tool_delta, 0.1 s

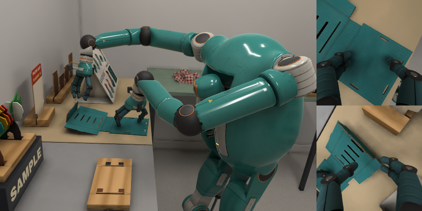R -313 435 1160, -9 95 -30, -72 15 68, 52, tips 0 -35 145, 12 34 147, -12 34 146. L -90 506 1083, -25 90 37, 88 6 47, 79, tips 0 48 145, 12 -47 147, -12 -48 147. Base. Camera 528, 3 37 93, 100 -7 0

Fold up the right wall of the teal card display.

R494502500503504518501t500500500i500500500m500500500 L492501516501498500507t500505501i500500500m500497502 B500500500
